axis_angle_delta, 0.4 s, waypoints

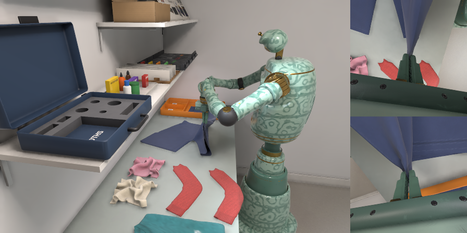R 462 -194 957, 0 1 -100, 100 -4 0, 5. L 407 220 1031, -2 0 -100, -100 7 2, 2. Base. Camera 143 1525 1606, 30 -87 -38, -95 -33 0

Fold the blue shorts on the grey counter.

right position: 1.9 -0.2 -1.1; rotation: -0.21 -0.24 -0.95 1.4; gripper: 0.2
left position: 4.2 -0.2 -2.8; rotation: -0.05 -0.11 0.99 3.3; gripper: 0.1
base: 0.0 0.0 0.0
